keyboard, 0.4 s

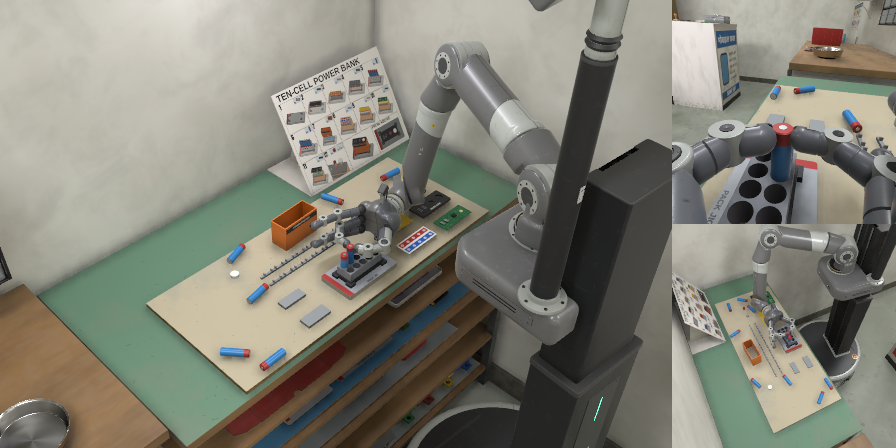R 28 1174 1348, -57 1 -82, -82 0 57, 10, tips 0 -18 157, 30 95 176, 0 15 160, -30 95 176. Base. Camera 1278, 0 63 77, 100 0 0

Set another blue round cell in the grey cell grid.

> f12 x10
